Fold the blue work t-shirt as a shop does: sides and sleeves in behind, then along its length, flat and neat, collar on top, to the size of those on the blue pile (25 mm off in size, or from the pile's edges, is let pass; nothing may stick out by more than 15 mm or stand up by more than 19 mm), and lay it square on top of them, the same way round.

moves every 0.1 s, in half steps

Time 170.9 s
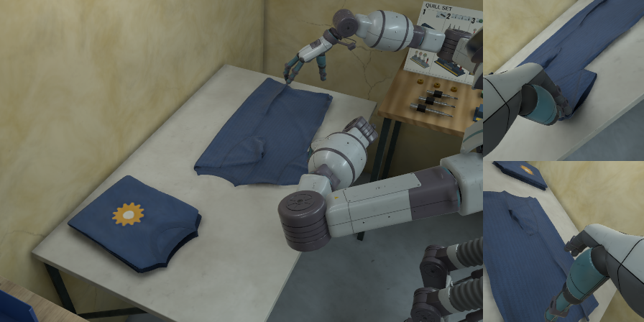C541 R562753661490599505403491478119t521486652i530630653m506630655e704723668 L572786566500600500580499440000t518435649i531440654m504437655e538720447

R427494472506474505500
R429498469506476505500
R429500466506476505500
R430504465507476504500
R430504459509478505500
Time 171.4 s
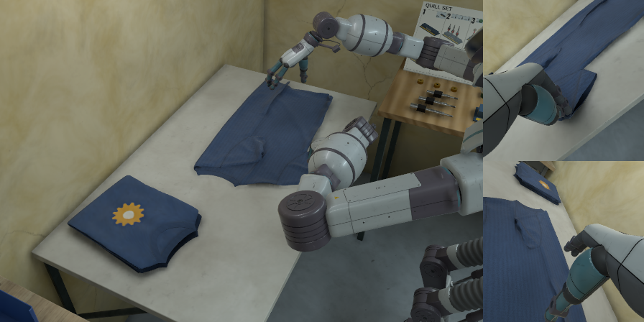C541 R544753653485599508410490457119t521486652i530630653m506630655e684730665 L572786566500600500580499440000t518435649i531440654m504437655e538720447

R429508456509478505500e426510482
R428510452509478505500e427508481
R427510450509476505500
R429512448508476506500
R429516448506478505500
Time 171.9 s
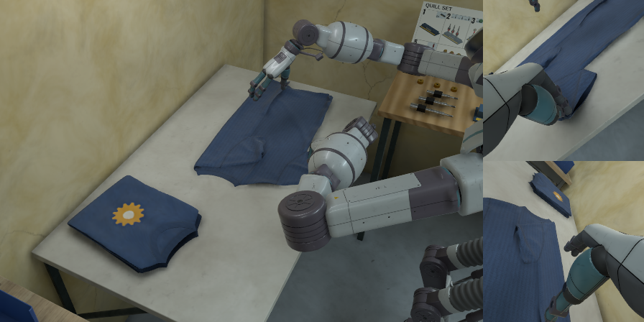C541 R526755641479597511421490439119t521486652i530630653m506630655e665732660 L572786566500600500580499440000t518435649i531440654m504437655e538720447

R429518448507478504500
R430518444509478505500
R431520445509478505500
R433522443508478506500
R434522445508478506500e434500463
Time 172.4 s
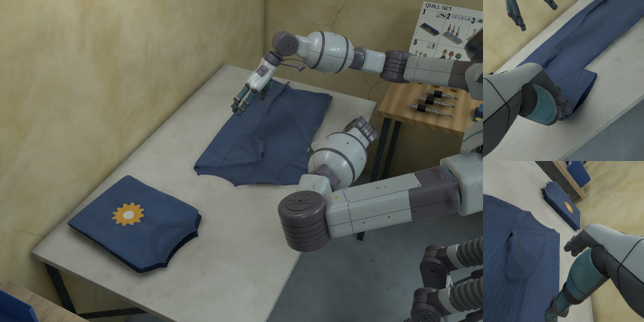C541 R508760627473595512435491424119t521486652i530630653m506630655e647735650 L572786566500600500580499440000t518435649i531440654m504437655e538720447

R438526446509478505500
R439526449509476505500
R442528448509476505500
R445528451506478505500
R449532455506480505500
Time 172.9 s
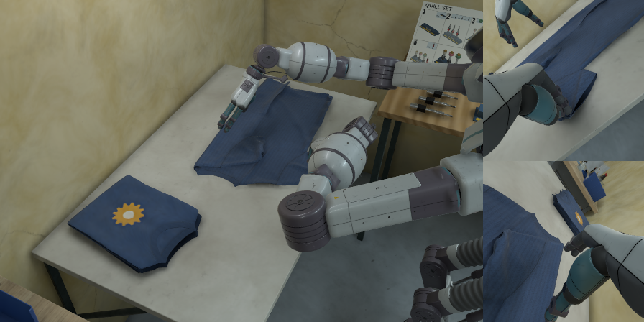C541 R493767614467594512452495412119t521486652i530630653m506630655e631735640 L572786566500600500580499440000t518435649i531440654m504437655e538720447

R451534459506482505500
R453544460
R456552463
R465558468
R472554474
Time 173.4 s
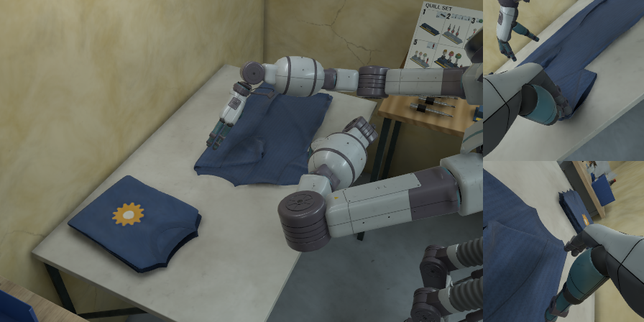C541 R482780605465593512458496410119t521486652i530630653m506630655e620737628 L572786566500600500580499440000t518435649i531440654m504437655e538720447

R480542483e484506479
R488530487
R494514495
hold
hold
hold
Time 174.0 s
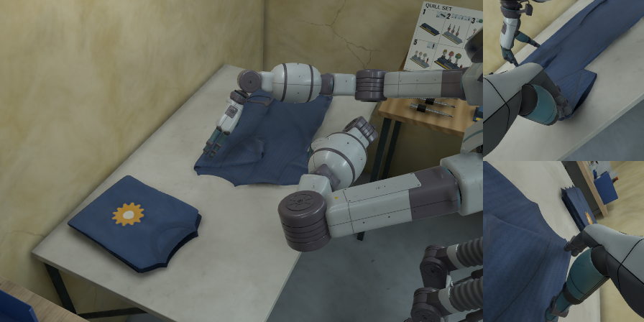C541 R480785603464593513457496410119t521486652i530630653m506630655e618739625 L572786566500600500580499440000t518435649i531440654m504437655e538720447

hold
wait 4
R500506500
R500512500
R500518500
R500518500
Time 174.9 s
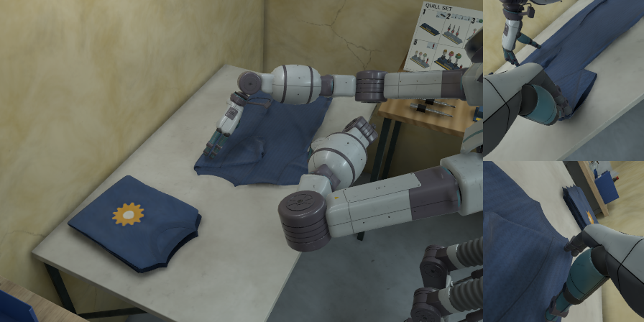C541 R480787603465593513457496410119t521486652i530630653m506630655e618739624 L572786566500600500580499440000t518435649i531440654m504437655e538720447

R500516500
R500514500
R500508500
hold
hold
R497500500
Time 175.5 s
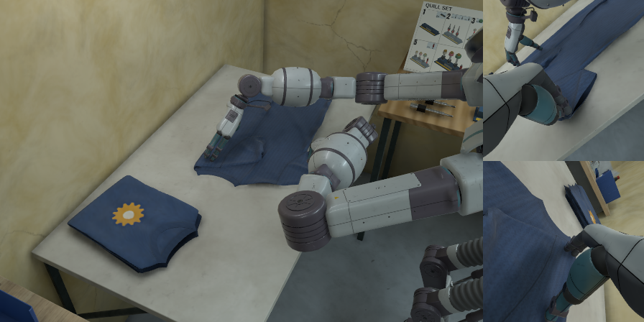C541 R480790603464593513457496410119t521486652i530630653m506630655e618741623 L572786566500600500580499440000t518435649i531440654m504437655e538720447

R495500503
R491500505
R488500505
R485500506
R482500509
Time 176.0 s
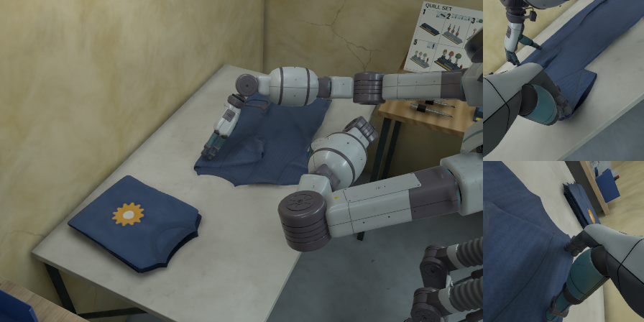C541 R477790605464593513457496410119t521486652i530630653m506630655e616739621 L572786566500600500580499440000t518435649i531440654m504437655e538720447

R481500510
R482500509
R481500510
R481500510
R481500507
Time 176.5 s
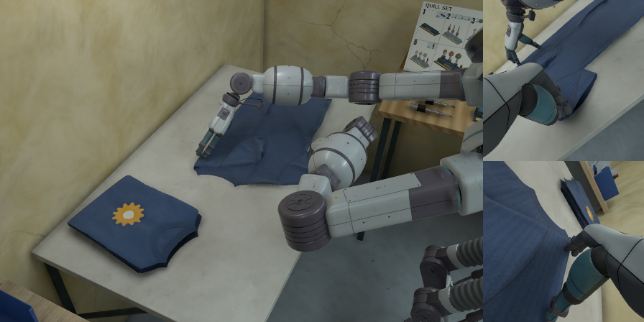C541 R472790607464593512458496410119t521486652i530630653m506630655e610736617 L572786566500600500580499440000t518435649i531440654m504437655e538720447

R486500507
R489500504
R493500505
hold
R499500502
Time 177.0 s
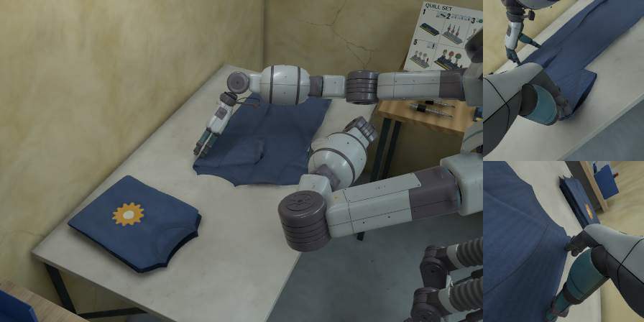C541 R470790608464593513457496410119t521486652i530630653m506630655e607734614 L572786566500600500580499440000t518435649i531440654m504437655e538720447

hold
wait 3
R501494498
R503488500
R507484498
R511484496
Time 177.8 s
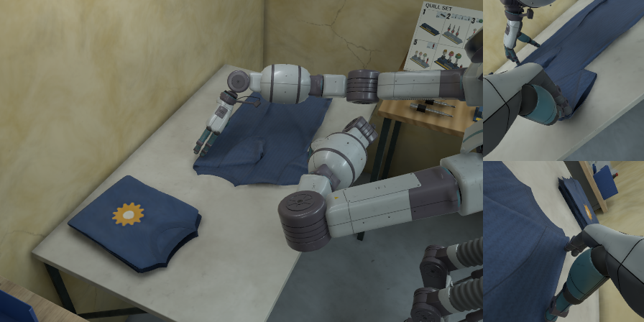C541 R471788608464593513457496410119t521486652i530630653m506630655e608734615 L572786566500600500580499440000t518435649i531440654m504437655e538720447

R518488491
R523494488
R530500486
R530502486e528518529
R522508490e522512521
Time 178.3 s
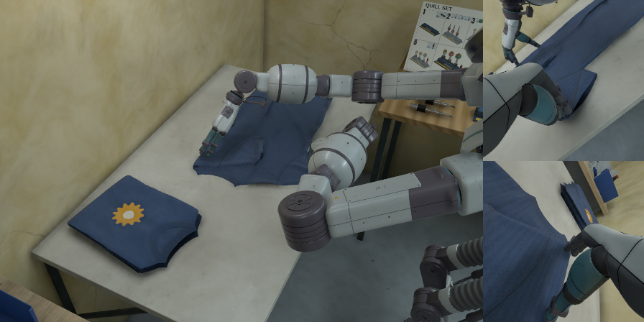C541 R477787605464593513457496410119t521486652i530630653m506630655e615738621 L572786566501600500580499440000t518435649i531440654m504437655e538720447

R514514493
R507520495
R504516498
hold
R500502500
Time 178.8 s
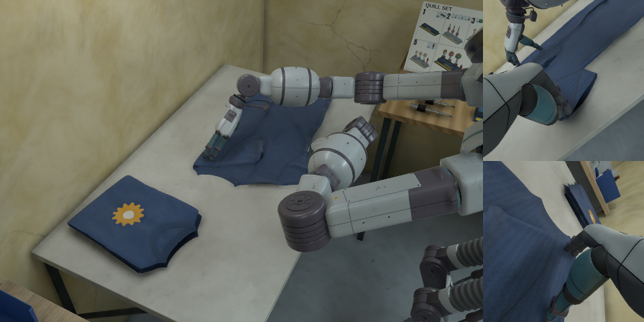C541 R479790604464593513457496410119t521486652i530630653m506630655e617740623 L572786566500600500580499440000t518435649i531440654m504437655e538720447

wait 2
R500500500
hold
R500502500
hold
R500504500
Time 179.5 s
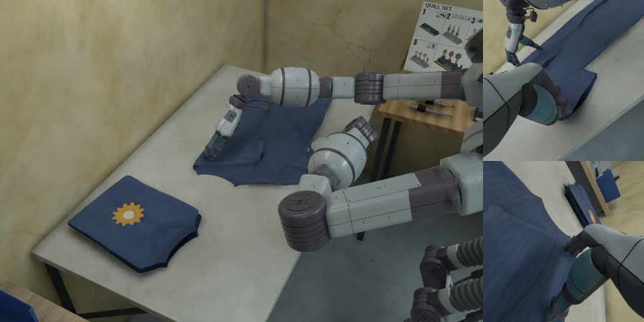C541 R479790604464593513457496410119t521486652i530630653m506630655e617740622 L572786566500600500580499440000t518435649i531440654m504437655e538720447

hold
R500504500
R500502500
R500504500
hold
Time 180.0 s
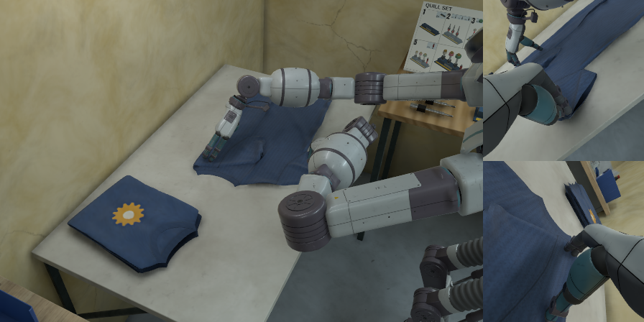C541 R479791604464593513457496410119t521486652i530630653m506630655e617740622 L572786566500600500580499440000t518435649i531440654m504437655e538720447

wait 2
Rt501500500
R499500502
R496502502
R492502504
R491502505t500501500
R486502507
